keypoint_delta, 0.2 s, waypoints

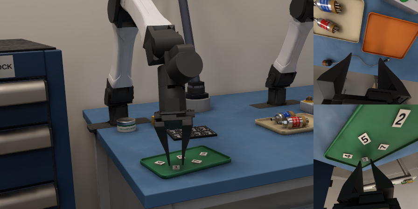R 31 287 754, 1 90 -44, 100 -3 -4, 26. L 541 192 1034, -4 100 3, 94 3 33, 75. Camera 310, -1 21 98, 100 4 0

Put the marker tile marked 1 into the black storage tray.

R500504500495501502504501501
